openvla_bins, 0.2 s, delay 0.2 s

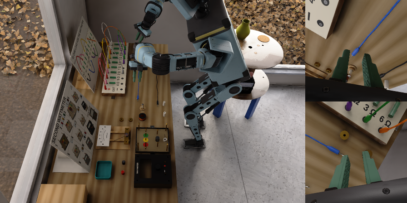R -103 -444 2162, -41 60 69, -65 -72 24, 24. L -101 -138 1915, -12 90 41, 93 -4 36, 24. Base. Camera 1420, 4 -67 -74

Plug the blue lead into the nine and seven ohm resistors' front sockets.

130 144 125 162 131 90 56 130 137 124 113 145 130 56 128 128 128
